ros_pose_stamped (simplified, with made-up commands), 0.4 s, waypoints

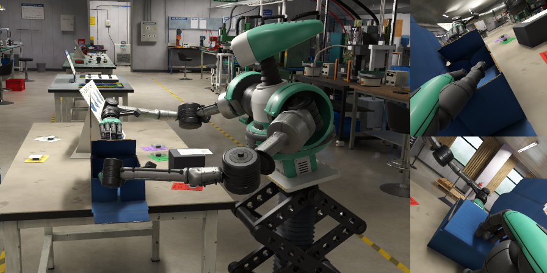R 568 -183 92, 1 53 -85, 3 85 53, 57, tips 15 11 124, 21 82 126, 4 84 126, -12 83 121, -27 86 109. L 572 84 13, -18 -45 -87, -7 89 -45, 0, tips 64 -96 79, 23 -80 105, 5 -84 111, -13 -79 106, -32 -68 91. Base. Camera 705 1524 494, -25 -95 -20, -97 25 3
right_pose: {position: {x: 0.5682, y: -0.1834, z: 0.0915}, orientation: {x: -0.018, y: -0.961, z: -0.277, w: 0.000}}
right_gripper: {position: 0.0567}
right_thumb: {thumb_x: 0.0151, thumb_y: 0.0113, thumb_z: 0.1245}
right_index: {index_x: 0.0211, index_y: 0.0820, index_z: 0.1256}
right_middle: {middle_x: 0.0039, middle_y: 0.0839, middle_z: 0.1256}
right_ring: {ring_x: -0.0121, ring_y: 0.0833, ring_z: 0.1215}
right_little: {little_x: -0.0271, little_y: 0.0857, little_z: 0.1095}
left_pose: {position: {x: 0.5722, y: 0.0843, z: 0.0126}, orientation: {x: 0.011, y: -0.968, z: 0.232, w: 0.097}}
left_gripper: {position: 0.0000}
left_thumb: {thumb_x: 0.0642, thumb_y: -0.0962, thumb_z: 0.0789}
left_index: {index_x: 0.0233, index_y: -0.0805, index_z: 0.1048}
left_middle: {middle_x: 0.0046, middle_y: -0.0841, middle_z: 0.1114}
left_ring: {ring_x: -0.0135, ring_y: -0.0785, ring_z: 0.1061}
left_little: {little_x: -0.0315, little_y: -0.0684, little_z: 0.0910}
base: {forward: 0.0000, left: 0.0000, turn_left: 0.000}

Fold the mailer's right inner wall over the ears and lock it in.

right_pose: {position: {x: 0.5728, y: -0.1184, z: 0.0833}, orientation: {x: -0.021, y: -0.966, z: -0.259, w: -0.013}}
right_gripper: {position: 0.0576}
right_thumb: {thumb_x: 0.0152, thumb_y: 0.0105, thumb_z: 0.1244}
right_index: {index_x: 0.0211, index_y: 0.0831, index_z: 0.1256}
right_middle: {middle_x: 0.0039, middle_y: 0.0827, middle_z: 0.1255}
right_ring: {ring_x: -0.0121, ring_y: 0.0838, ring_z: 0.1215}
right_little: {little_x: -0.0271, little_y: 0.0855, little_z: 0.1095}
left_pose: {position: {x: 0.5702, y: 0.0853, z: -0.0065}, orientation: {x: 0.013, y: -0.965, z: 0.239, w: 0.109}}
left_thumb: {thumb_x: 0.0667, thumb_y: -0.0941, thumb_z: 0.0801}
left_index: {index_x: 0.0232, index_y: -0.0807, index_z: 0.1049}
left_middle: {middle_x: 0.0046, middle_y: -0.0845, middle_z: 0.1115}
left_ring: {ring_x: -0.0135, ring_y: -0.0784, ring_z: 0.1061}
left_little: {little_x: -0.0315, little_y: -0.0684, little_z: 0.0912}
base: {forward: 0.0000, left: -0.0002, turn_left: 0.000}
